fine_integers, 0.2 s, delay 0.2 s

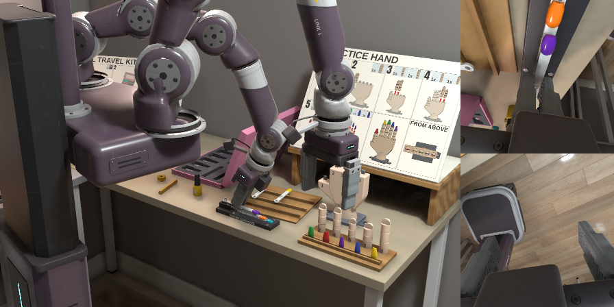R 284 -385 1012, 0 0 -100, 0 -100 0, 94. L 367 -5 823, -12 43 -90, -97 -26 0, 9. Base. Camera -478 -1083 1494, 56 74 -37, 80 -61 -1
28367,-38479,101184,-31397,-2,29,9400,36717,-545,82274,-22336,17192,5237,914,0,0,0

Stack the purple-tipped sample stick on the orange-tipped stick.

28371,-38485,101179,-31405,0,34,9400,36741,-590,81546,-22362,17199,5138,2,-5,1,-4
